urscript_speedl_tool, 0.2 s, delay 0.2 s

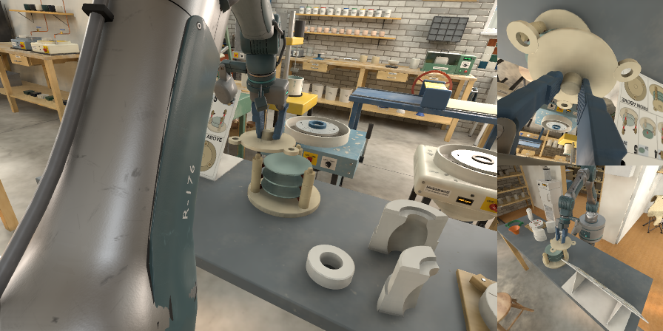R 52 255 688, 10 95 30, -94 0 35, 30. Base. Camera 1316, 3 46 89, 100 -6 0

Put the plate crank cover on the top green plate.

speedl(in_tool([-0.003, -0.046, 0.091, 0.05, 0.00, 0.10]), a=5)
rq_move(255)
set_base([0.000, 0.000, 0.00])
